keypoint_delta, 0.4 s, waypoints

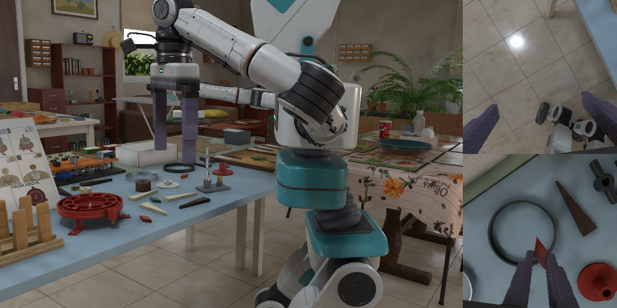R -174 336 1737, 0 100 0, 98 0 19, 20. L -108 156 796, 0 100 0, -51 0 86, 128. Base. Camera 427, 1 20 98, 100 -3 0

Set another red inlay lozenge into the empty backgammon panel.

R632498567511501490487501509 L500500500 B500500500
